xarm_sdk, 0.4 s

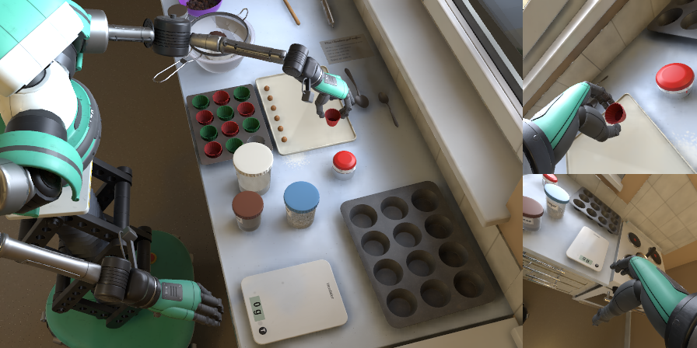R 298 -435 193, 0 0 -100, 100 0 0, 96, tips 15 -12 123, 21 106 124, 4 106 125, -13 107 122, -28 104 102. L 696 140 79, 0 0 -100, -100 1 0, 39, tips 15 -19 124, 24 -73 126, 6 -73 125, -10 -40 65, -22 -39 58. Base. Camera 421 -931 1338, 4 58 -82, 99 -10 -2
right.set_servo_cartesian([297.8, -435.0, 193.0, -180.0, -0.1, 90.0])
right.set_gripper_position(850)
right.move_thumb(14.9, -12.0, 123.1)
right.move_index(21.1, 105.7, 124.2)
right.move_middle(4.0, 106.3, 125.3)
right.move_ring(-12.5, 106.7, 121.6)
right.move_little(-28.2, 104.4, 102.2)
left.set_servo_cartesian([696.4, 139.9, 78.6, -179.8, 0.1, -90.7])
left.set_gripper_position(347)
left.move_thumb(14.9, -18.9, 124.3)
left.move_index(23.5, -73.4, 125.7)
left.move_middle(6.2, -72.5, 125.2)
left.move_ring(-9.6, -40.5, 64.7)
left.move_little(-21.7, -39.4, 58.4)
base.move(0.0, 0.0, 0.0)

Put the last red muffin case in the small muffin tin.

right.set_servo_cartesian([297.6, -434.9, 193.2, -180.0, 0.0, 90.0])
left.set_servo_cartesian([605.7, 128.1, 79.0, -180.1, -0.2, -105.6])
left.set_gripper_position(334)
left.move_thumb(14.9, -19.6, 123.9)
left.move_index(23.2, -72.4, 125.6)
left.move_middle(6.2, -72.1, 125.2)
left.move_ring(-9.7, -40.6, 64.6)
left.move_little(-20.9, -39.3, 58.6)
base.move(0.0, -0.1, 0.0)
